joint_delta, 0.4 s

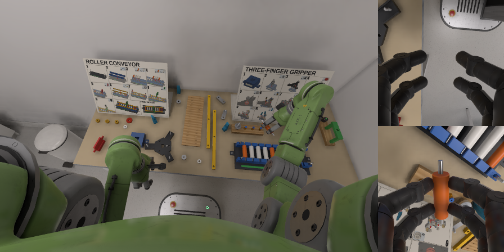R joints 26 -1 49 60 132 147 -27, 484 -346 128, 0 20 -98, -58 80 16, 14, tips 18 -15 146, 18 15 146, -18 15 146, -18 -15 146. L joints -7 -62 47 129 63 -152 74, 216 179 161, 0 0 -100, -100 -6 0, 33, tips 18 25 146, 18 -25 147, -18 -25 147, -18 25 147. Torso joints 765. Base. Camera 96 4 813, 47 4 -88, 8 -100 0

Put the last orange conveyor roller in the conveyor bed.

R671542446453506517561487t500516493i500477490m500479490r500522490 L499500501499500500501499t500500499i500500499m500500499r500500499 B500500500
